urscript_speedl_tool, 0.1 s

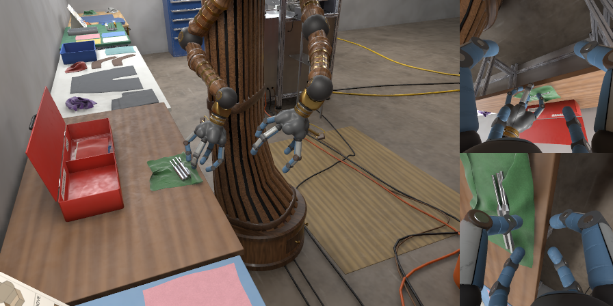R -148 723 1157, -42 88 -20, 87 33 -38, 68, tips 0 -44 179, 44 0 179, 0 44 179, -44 0 179. L 133 626 1071, -50 86 9, 47 36 -81, 160, tips 0 89 179, 90 0 179, 0 -90 179, -90 0 179. Base. Camera 1599, -2 51 86, 100 3 0

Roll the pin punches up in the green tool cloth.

speedl(in_tool([0.010, 0.012, 0.022, -0.03, 0.03, 0.00]), a=5) # right
rq_move(178) # right
set_thumb([0.000, 0.016, -0.005]) # right
set_index([-0.025, 0.000, -0.010]) # right
set_middle([0.000, -0.025, -0.010]) # right
set_ring([0.025, 0.000, -0.010]) # right
speedl(in_tool([0.000, 0.000, 0.000, 0.00, 0.00, 0.00]), a=5) # left
rq_move(47) # left
set_thumb([0.000, 0.000, 0.000]) # left
set_index([0.000, 0.000, 0.000]) # left
set_middle([0.000, 0.000, 0.000]) # left
set_ring([0.000, 0.000, 0.000]) # left
set_base([0.000, 0.000, 0.00])
